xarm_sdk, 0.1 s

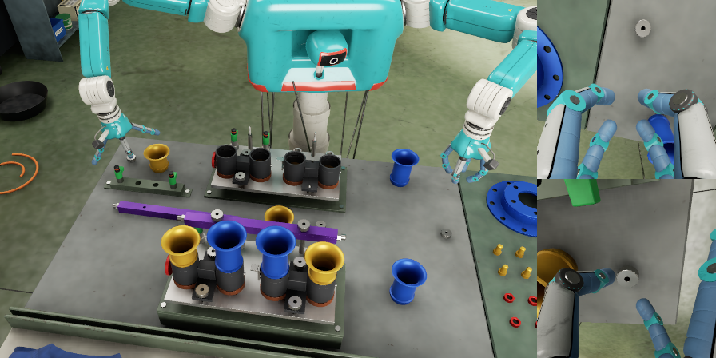R 269 -557 44, -7 15 -99, -89 -46 -1, 34, tips 0 -24 123, 95 0 109, 0 23 123, -96 0 109. L 502 297 147, -1 0 -100, 78 -63 -1, 34, tips 0 24 123, 25 0 123, 0 -24 123, -24 0 123. Base. Camera 1316 -193 916, -72 3 -69, 3 100 0
right.set_servo_cartesian([269.5, -557.5, 44.2, -179.6, 9.4, -62.4])
right.set_gripper_position(228)
right.move_thumb(0.0, -23.7, 122.8)
right.move_index(95.4, 0.0, 109.4)
right.move_middle(0.0, 23.5, 123.3)
right.move_ring(-95.9, 0.0, 108.9)
left.set_servo_cartesian([501.9, 297.5, 146.9, -179.6, 0.4, 50.9])
left.set_gripper_position(231)
left.move_thumb(0.0, 24.1, 123.2)
left.move_index(24.6, 0.0, 123.2)
left.move_middle(0.0, -23.6, 122.9)
left.move_ring(-23.6, 0.0, 123.0)
base.move(0.0, 0.0, 0.0)

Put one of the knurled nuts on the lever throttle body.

right.set_servo_cartesian([269.0, -556.8, 41.0, -179.6, 9.4, -62.4])
right.set_gripper_position(231)
right.move_index(97.1, 0.0, 108.5)
right.move_middle(0.0, 23.8, 123.6)
right.move_ring(-96.0, 0.0, 109.1)
left.set_servo_cartesian([502.0, 297.5, 146.8, -179.6, 0.4, 50.9])
left.set_gripper_position(232)
left.move_thumb(0.0, 23.9, 122.9)
left.move_index(25.0, 0.0, 123.5)
left.move_middle(0.0, -23.4, 122.1)
left.move_ring(-23.6, 0.0, 122.7)
base.move(-0.1, 0.0, 0.0)
